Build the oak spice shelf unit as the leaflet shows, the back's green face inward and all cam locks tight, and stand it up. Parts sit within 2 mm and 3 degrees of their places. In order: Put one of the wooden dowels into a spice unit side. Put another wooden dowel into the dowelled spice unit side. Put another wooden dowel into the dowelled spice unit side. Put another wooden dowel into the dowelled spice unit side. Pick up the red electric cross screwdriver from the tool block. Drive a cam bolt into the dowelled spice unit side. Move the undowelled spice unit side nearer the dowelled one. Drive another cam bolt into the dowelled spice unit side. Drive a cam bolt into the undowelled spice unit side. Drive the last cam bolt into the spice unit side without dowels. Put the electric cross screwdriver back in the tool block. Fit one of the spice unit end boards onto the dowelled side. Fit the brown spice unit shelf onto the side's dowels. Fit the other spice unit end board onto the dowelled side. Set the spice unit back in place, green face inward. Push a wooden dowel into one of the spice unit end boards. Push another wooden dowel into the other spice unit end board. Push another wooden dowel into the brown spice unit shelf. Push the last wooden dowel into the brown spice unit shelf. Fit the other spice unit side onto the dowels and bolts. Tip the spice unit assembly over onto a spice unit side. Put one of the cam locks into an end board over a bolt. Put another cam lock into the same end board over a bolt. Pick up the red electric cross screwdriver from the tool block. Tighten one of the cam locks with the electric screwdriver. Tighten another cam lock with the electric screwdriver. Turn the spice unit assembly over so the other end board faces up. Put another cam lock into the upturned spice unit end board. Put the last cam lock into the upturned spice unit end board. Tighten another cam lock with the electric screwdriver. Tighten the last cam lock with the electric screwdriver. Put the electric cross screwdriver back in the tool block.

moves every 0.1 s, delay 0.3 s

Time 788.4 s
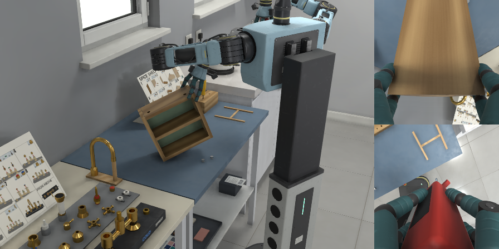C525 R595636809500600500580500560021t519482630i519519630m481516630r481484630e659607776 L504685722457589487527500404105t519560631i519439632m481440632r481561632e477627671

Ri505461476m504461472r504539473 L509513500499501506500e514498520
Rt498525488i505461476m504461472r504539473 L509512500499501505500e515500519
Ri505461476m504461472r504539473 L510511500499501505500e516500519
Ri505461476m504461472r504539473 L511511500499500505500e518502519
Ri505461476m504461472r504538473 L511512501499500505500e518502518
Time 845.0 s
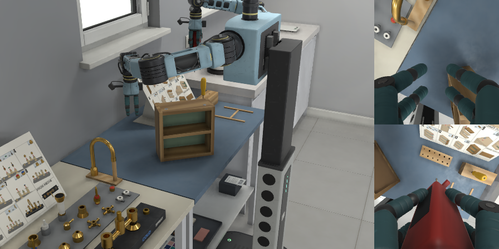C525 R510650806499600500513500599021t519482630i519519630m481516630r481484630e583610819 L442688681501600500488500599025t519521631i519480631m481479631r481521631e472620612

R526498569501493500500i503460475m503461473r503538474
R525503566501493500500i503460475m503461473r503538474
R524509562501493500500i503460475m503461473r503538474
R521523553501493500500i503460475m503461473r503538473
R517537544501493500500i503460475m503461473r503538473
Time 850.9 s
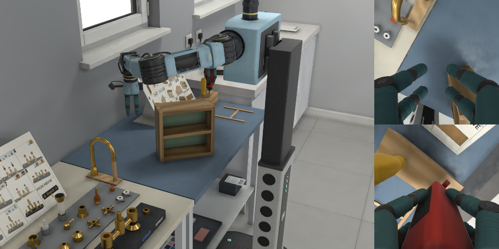C525 R532723870499600500481500598021t519482630i519519630m481517630r481484630e576633816 L442688682500600500488500599025t519521631i519480631m481479631r481521631e472620612

Ri504460474m503461473r503538473
R501500499t499514495i502476489m502476488r502524488
Rt500501499i500498499m500498499r500502499
R501500498t500498500i500502500m500502500r500498500
Rt500496500i500504500m500504500r500496500
Rt500491500i500509500m500510500r500490500
Rt499476500i500524500m500526500r500474500
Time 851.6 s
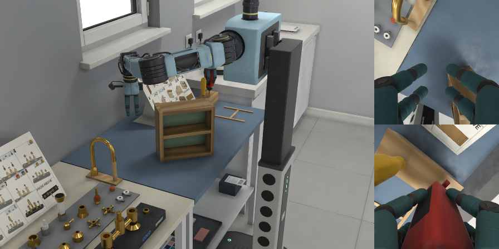C525 R532723870499600500481499598024t519480630i519520630m481518630r481483630e575633816 L442688681500600500488500599025t519521631i519480631m481479631r481521631e472620612

Rt499477500i500526499m500527500r500472500
Rt500486500i500515500m500517500r500483500
Rt500497500i500505500m500506500r500494500
Rt500501501i500499501r500500501
R501495499m500499501
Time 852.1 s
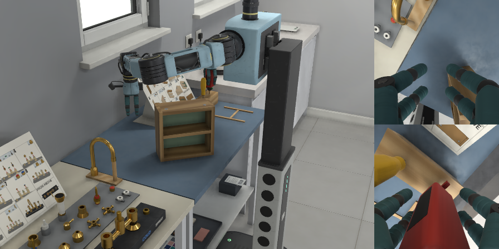C525 R532723870499600500481499598069t518457630i519542631m481541631r481459630e575633816 L442688682500600500488500599025t519521631i519480631m481479631r481521631e472620612

R501488499
R500476499
R500462499
R501451499
R502446498
R501450498
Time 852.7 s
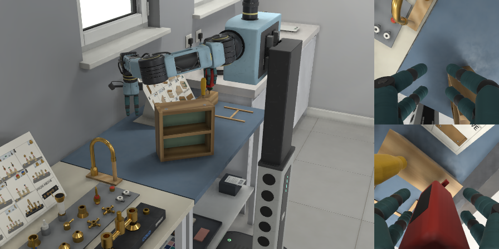C525 R532720870499600500481499598070t518457631i519544631m481543631r481457631e577631817 L442688682500600500488500599025t519521631i519480631m481479631r481521631e472620612

R501460498
R500473499
R500486499
hold
hold
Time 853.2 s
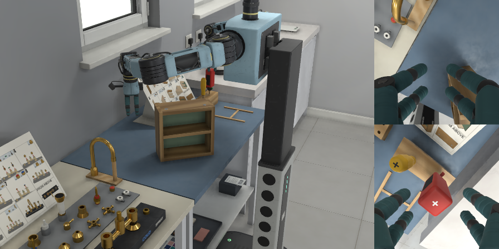C525 R532700870498600501481499598070t518457631i519543631m481543631r481457631e586622819 L442688681500600500488500599025t519521631i519480631m481479631r481521631e472620612

hold
R501490498t500489500i500511500m500511500r500489500 L501491498t500510500i500489500m500490500r500510500
R501481498t500477500i500523500m500523500r500477500 L501481498t500522500i500478500m500478500r500522500
R501471499 L501472499t500532500i500467500m500467500r500533500
R501466499i500514499 L501468498t500536499i500465500m500464500r500534501
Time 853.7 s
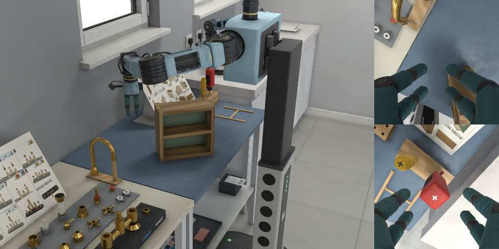C525 R532697870499600500481499598071t518457631i519544631m481543631r481457631e587621819 L442688682500600500488500599025t519521631i519479631m481479631r481521631e472620612

R501467499 L501468499t500526499i500472499m500472499r500528499
R501472498 L501472499r500517499
R500482498 L500482499
hold
hold
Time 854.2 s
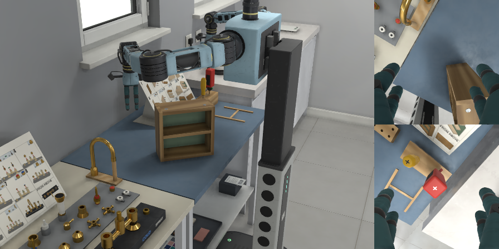C525 R532685870499600501481499598112t518434631i519566631m481566631r481434631e590618819 L442676681500600500488500599109t519564631i519439632m481438632r481561632e473617611

hold
R501499499
hold
hold
hold
L501500497
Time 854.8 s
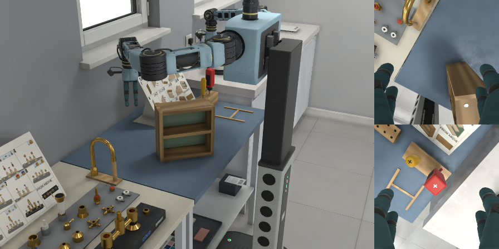C525 R532682870499600500481499598112t518434631i519566631m481566631r481434631e590617819 L442673682500600500488500599112t519566631i519434631m481434631r481566631e472616611

hold
L500500497
hold
hold
hold
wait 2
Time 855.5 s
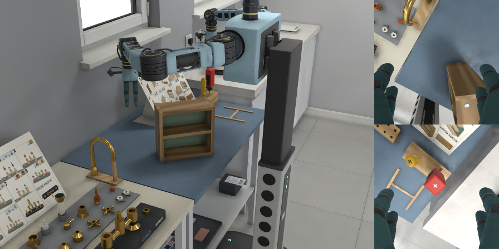C525 R532682870499600500481499598112t518434631i519566631m481566631r481434631e590617819 L442673681500600500488500599112t519566631i519434631m481434631r481566631e473616611

hold
hold
hold
hold
hold
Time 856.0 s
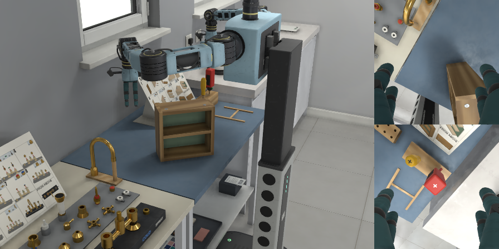C525 R532682870499600500481499598112t518434631i519566631m481566631r481434631e590617819 L442673681500600500488500599112t519566631i519434631m481434631r481566631e473616611

hold
hold
hold
hold
hold
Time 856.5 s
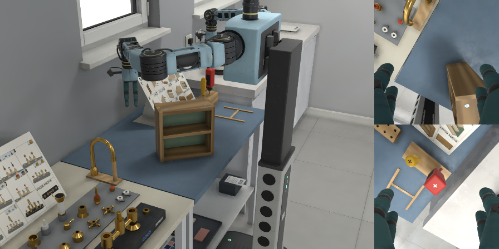C525 R532682870499600500481499598112t518434631i519566631m481566631r481434631e590617819 L442673681500600500488500599112t519566631i519434631m481434631r481566631e473616611

done
